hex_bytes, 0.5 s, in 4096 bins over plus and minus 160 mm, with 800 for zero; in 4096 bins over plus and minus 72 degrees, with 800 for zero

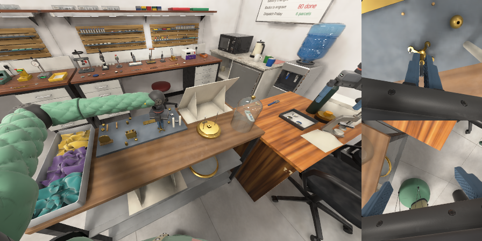R 657 281 429, 0 100 1, 89 0 -47, 110. L -132 549 572, 0 100 1, 100 0 -10, 9. Base. Head 4 41. Camera 603, 0 66 75, 100 0 0

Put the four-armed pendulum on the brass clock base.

8008008008008008000008027FE6C8800800800FFF800800800800800
